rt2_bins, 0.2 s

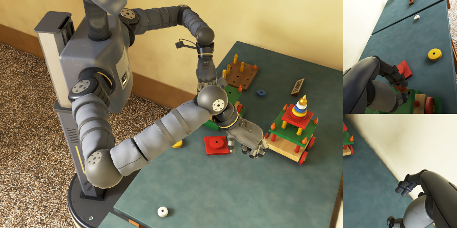R 559 -351 328, 0 0 -100, 100 0 0, 48, tips 15 16 124, 23 78 125, 6 79 125, -10 40 66, -21 39 59. L 410 72 155, 1 -7 -100, -19 98 -7, 7, tips 16 -37 124, 24 -58 125, 6 -59 125, -10 -43 56, -22 -42 51. Base. Camera 447 -990 1101, -10 69 -71, 99 15 0

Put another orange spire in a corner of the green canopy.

0 128 128 128 128 128 128 128 128 128 128 128 128 128 128 128 128 128 128 128 128 128 128 129 128 124 127 129 128 255 128 128 128 128 128 128 128 128 128 128 128 128 128 128 128 128 128 128
